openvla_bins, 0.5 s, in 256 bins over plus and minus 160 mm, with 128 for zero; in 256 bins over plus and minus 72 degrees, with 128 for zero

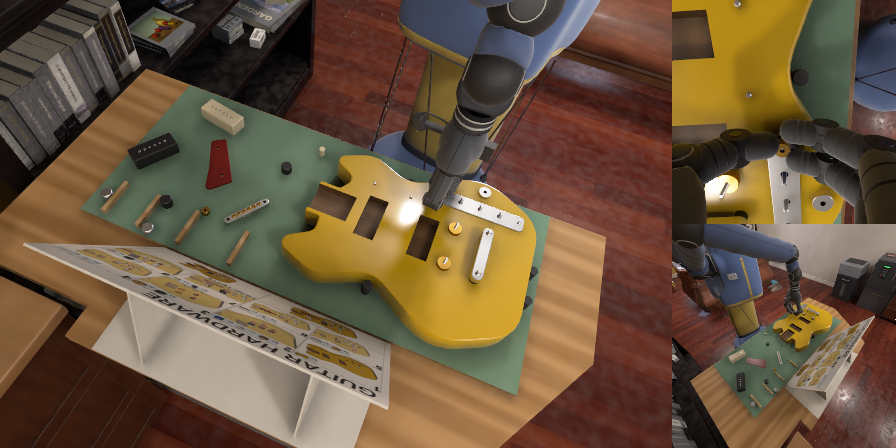R 188 -58 822, -8 53 85, 49 -72 49, 3, tips 0 -16 158, 15 6 157, -15 13 160. Base. Camera 716, 8 -52 -85

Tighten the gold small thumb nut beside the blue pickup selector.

131 126 129 123 163 184 0 128 128 128 128 128 128 128 128 128 128 128 128
